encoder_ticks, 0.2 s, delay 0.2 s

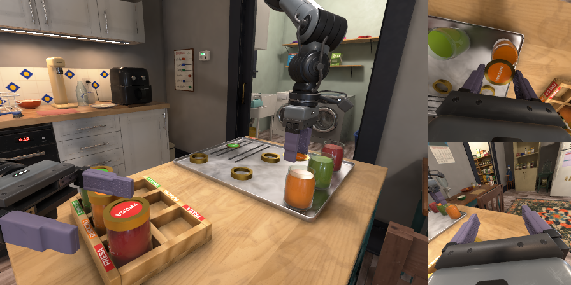R joints 23 29 -70 59 18 33 -136, 542 -107 173, 66 74 -10, 74 -67 0, 94. L joints 56 46 -91 73 -59 -14 -51, 466 348 139, 0 0 -100, 28 -96 0, 63. Torso joints 725. Base. Camera 809 -110 330, -81 50 -30, 52 86 1
2305,2381,1257,2718,2250,2429,502,94,2687,2569,1018,2876,1379,1886,1468,63,725,0,0,2048

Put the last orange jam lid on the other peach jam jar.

2306,2381,1257,2717,2249,2429,502,94,2702,2529,1029,2810,1360,1896,1520,55,725,0,0,2048
